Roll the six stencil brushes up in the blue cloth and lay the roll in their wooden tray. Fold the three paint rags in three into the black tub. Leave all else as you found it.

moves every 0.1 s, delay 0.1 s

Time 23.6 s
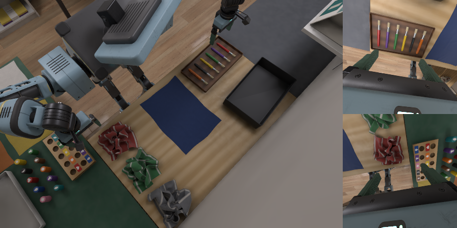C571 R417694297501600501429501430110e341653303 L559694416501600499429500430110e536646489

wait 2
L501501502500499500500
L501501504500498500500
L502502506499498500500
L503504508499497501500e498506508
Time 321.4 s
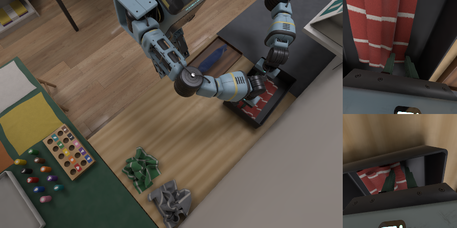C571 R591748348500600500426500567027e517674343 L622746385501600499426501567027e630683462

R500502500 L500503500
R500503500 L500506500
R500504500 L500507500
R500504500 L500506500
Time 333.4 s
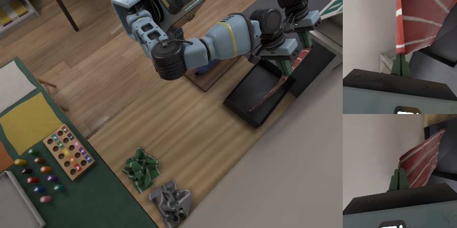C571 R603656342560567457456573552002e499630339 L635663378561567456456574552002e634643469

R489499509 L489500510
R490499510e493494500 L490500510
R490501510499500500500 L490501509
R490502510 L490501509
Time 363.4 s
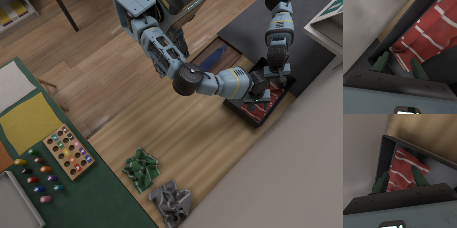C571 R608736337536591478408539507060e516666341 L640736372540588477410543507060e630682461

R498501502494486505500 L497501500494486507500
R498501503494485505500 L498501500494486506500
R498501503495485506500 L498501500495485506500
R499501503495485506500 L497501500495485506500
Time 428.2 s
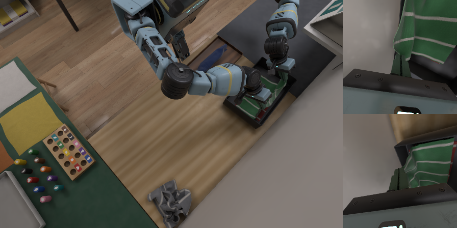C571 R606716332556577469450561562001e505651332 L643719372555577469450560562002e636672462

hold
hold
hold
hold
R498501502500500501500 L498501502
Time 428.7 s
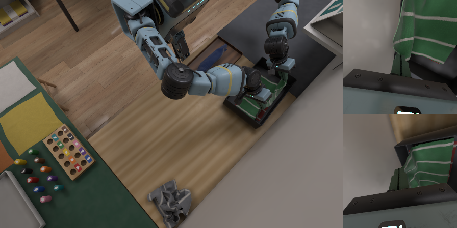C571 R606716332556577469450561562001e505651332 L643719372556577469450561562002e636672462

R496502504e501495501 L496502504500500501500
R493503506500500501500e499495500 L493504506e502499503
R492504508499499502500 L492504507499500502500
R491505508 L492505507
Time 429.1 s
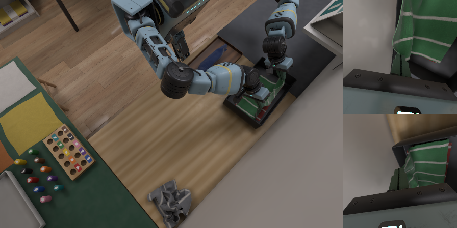C571 R604717334555578469449560562001e505650332 L641721374555578469449560561002e636672463

R491505508499500502500 L492506507500499502500
R491507507500500502500 L492507507500499502500
R492508507500500502500 L493507507500500503500
R492508507500500503500 L493507507500500503500
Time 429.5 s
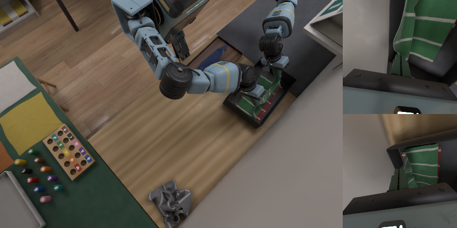C571 R600720337553579469447559561001e504650331 L637723377553579469447559561002e637674465

R493508508501499503500 L493507506500500502500
R493509507501499503500 L493508506501500502500
R492510507 L493508506501500503500
R493510507500500502500 L494508505500499503500
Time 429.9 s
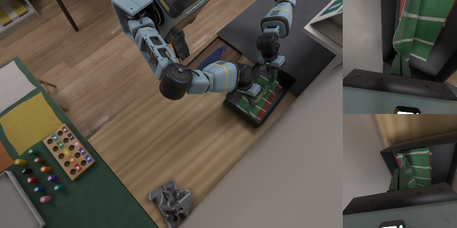C571 R597724340549582470444556561001e504651331 L634727380549581470444556561002e637675467

R493510506500500503500 L494509505500499502500
R494510506501500503500 L494509506501500502500
R494510506501500502500 L494509506501500503500
R494510506500500502500 L495509505
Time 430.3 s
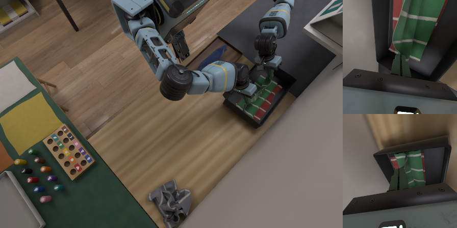C571 R594728343546584470442554561001e504653331 L631731382547583470442554561002e637678468

R494511505500499503500 L495509504500500502500
R494511505 L495510504500500503500
R495511505501500502500e504502502 L496510504500500503500
R496512504501500503500 L496510504501500503500
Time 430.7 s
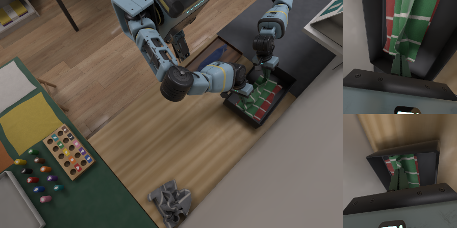C571 R592732345544585471440552561001e505655331 L629734384544585471440552561002e637680470

R496512504500500504500 L496510504501499503500
R496513503500500503500 L497510503501499503500
R497512503501500503500 L497509502500500503500
R498510502 L498508502500500503500
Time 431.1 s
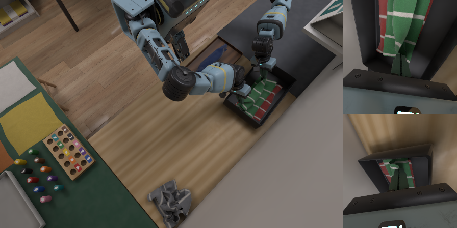C571 R590739347540587471438548561001e507656332 L628739385540587472437548561002e637682470

R498506502500500502500 L499506502e500499501
R499503501
hold
L499501500
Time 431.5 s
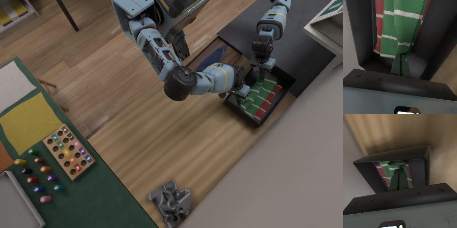C571 R589741347538588472436547561001e508658333 L627741386538588472436547561002e637682471

hold
hold
hold
R500496500500500499500 L500497500
R501492499 L501493500500500499500
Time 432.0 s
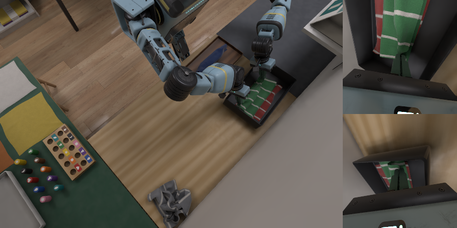C571 R589741347537588472436547561001e508658333 L627741386538588472436547561002e637682471

R502488498500500499500 L502489499
R502486498500500498500 L502487499500500498500
R503485498 L502486498
R503485497500500498500 L502486497500500498500
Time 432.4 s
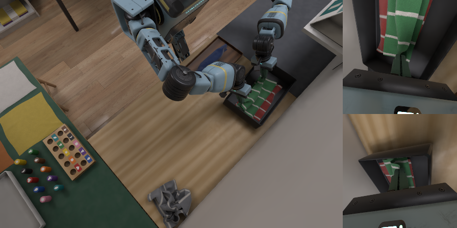C571 R590736347540587472438548561001e507656332 L628737386540587472437548561002e637680471

R504485496500500498500 L503487497501500498500
R505485495500500498500 L504487496501500498500
R506485495500500498500 L504487496500500498500
R506486494500500498500e498491500 L504487496500500498500
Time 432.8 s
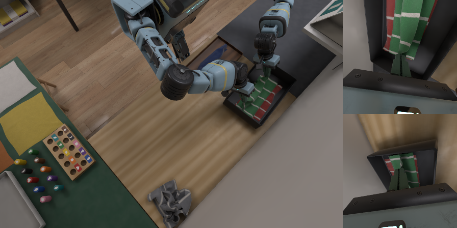C571 R591729345542586472439550561001e505653331 L629731384542586472439550561002e638678469

R506487494500500497500 L505487495500501497500
R506487494500500497500 L506487495500501496500
R507487493500500497500 L507488494499500496500
R508488492499501497500 L507488493499500497500
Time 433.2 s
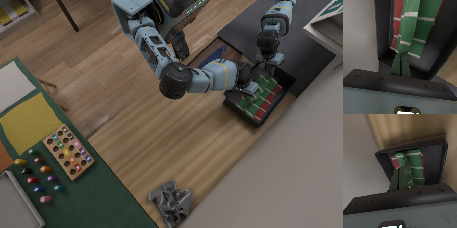C571 R594723343546584472441552562001e504650331 L631725382546584472442552562002e638675468

R509489492499501496500 L508489493499500497500
R510489492500500496500 L508490493500500497500
R510490491500500497500 L509491492500501496500e499492495
R510492490499500497500 L509492491499501496500e499492495
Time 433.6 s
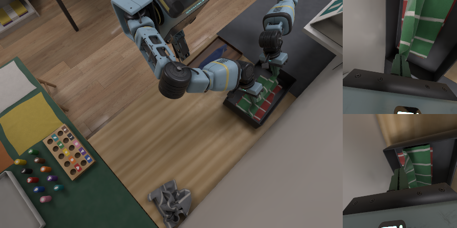C571 R597719340549582471444556562001e503649331 L634721380549582471444556561002e637673466

R511495490499501496500 L510494491499500497500
R511499490500501496500 L510498491500500497500
R512500490 L511500490
R511502490501500499500 L511503490501500498500
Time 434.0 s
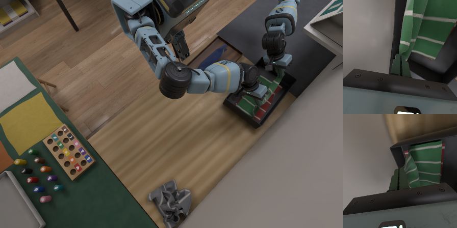C571 R603716335554579470448559562001e504649331 L639718375554579470447559561002e637670463

R511505491 L510505491
R509507491502500499500 L508507492501500499500
R505510496502499500500 L505510495502500500500
R499513501503499501500 L500513499503500502500
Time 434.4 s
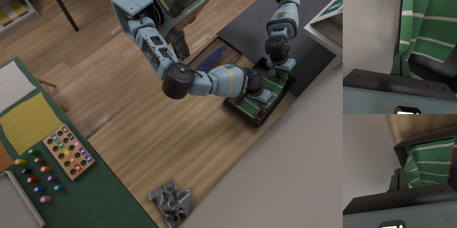C571 R608718331555578471449559563001e506652332 L643720371555578471449559562002e635671460

R494514505503499503500 L496513504503499504500
R492512507503499505500e502499501 L493512507504499505500
R490511509504499506500 L492510509504499505500
R490510510504498506500 L490510509504498505500
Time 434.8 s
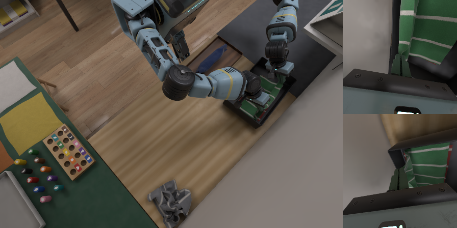C571 R606723332552582476446554565001e507654332 L642725372551582476445553565002e635674459

R489510509504498506500 L490509509504498506500
R489510509504499506500 L490509509504499506500
R489510509504499507500 L490510509504499506500
R490511510503499507500 L490510509503499507500
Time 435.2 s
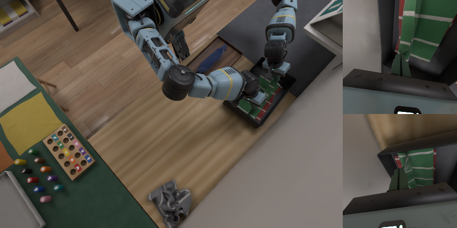C571 R601728336545588482440544566001e506655332 L638729376545588482440544566002e635675460

R490511509502499507500 L491510508502499507500
R490511509502499507500 L492510508502499507500
R492509507502499505500 L493507506502499505500e500500501
R495506505502499503500 L496505504502499503500
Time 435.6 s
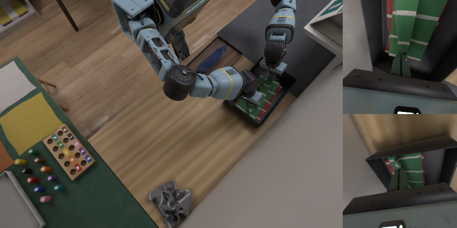C571 R597732340536592486435535567001e507656332 L634734380536592486434535567002e635678462

R497503502 L498502501501500502500
R499501501500500501500
L500500500
hold
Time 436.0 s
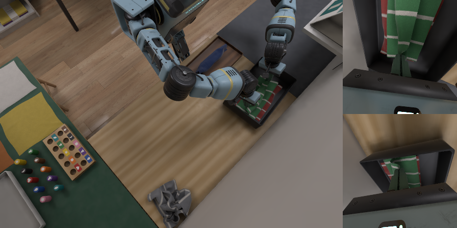C571 R595734342533594488433532567001e508656332 L632735381533594488433532567002e635677462

R500500499
hold
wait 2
R499501501 L498500502
R498501502499500501500 L496501504
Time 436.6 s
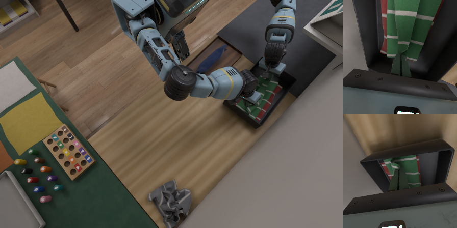C571 R595734342533594488433532567001e508656333 L632735381533594488433532567002e635677462

R496502503 L495502506499500501500
R496503505499500501500 L494503507498500502500
R495505505498500501500 L492504507498500502500
R495505505498500501500 L492504507
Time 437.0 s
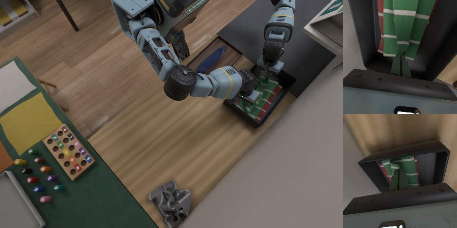C571 R594735343532594487433532567001e508656333 L630736383532594486433533567002e636678464

R495505504499500501500 L493504507499499501500
R495505504499500501500 L493505506498500501500
R496506505498500501500 L493506506497500501500
R496507505497500500500 L493506506497500500500
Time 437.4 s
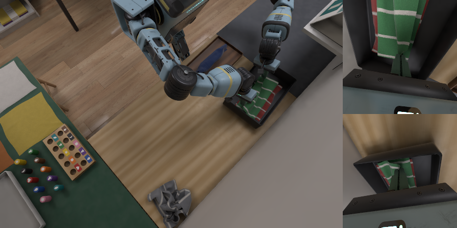C571 R592737345530594484432533566001e508656333 L627738386530594484432533566002e636680467

R496508504497500499500 L494506506497500500500
R496508504497500499500 L494506505498500499500
R497507504 L495506504498500499500
R498505502499500500500 L498504502
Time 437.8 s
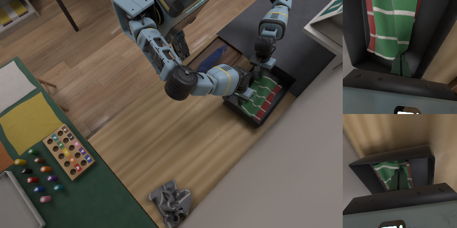C571 R590741347531593480432536564001e509657333 L624741389531593480432536564002e637682470

R499502501499500500500 L499502501
R499501500
hold
hold
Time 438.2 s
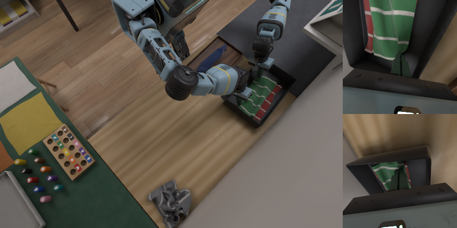C571 R589742347531593479433537564001e509658333 L623742389531593479433537564002e637683471

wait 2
R498500502 L500501500
R496501504e500497500
R495502504e500497500 L499502501
R496501504
